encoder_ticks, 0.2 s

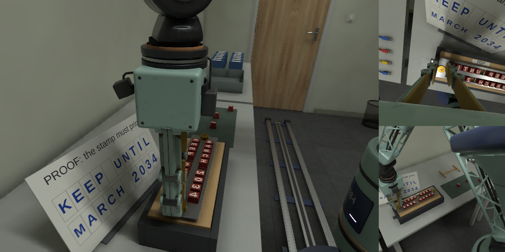R joints -28 29 118 0 33 24, 602 304 110, 0 0 -100, 8 -100 0, 28. Torso joints 37. Base. Camera 512 624 413, 18 -88 -43, -98 -21 3
1728,2372,3390,2043,2429,2317,28,37,0,0,2048

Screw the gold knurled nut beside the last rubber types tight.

1727,2373,3388,2043,2429,2233,38,37,0,0,2048
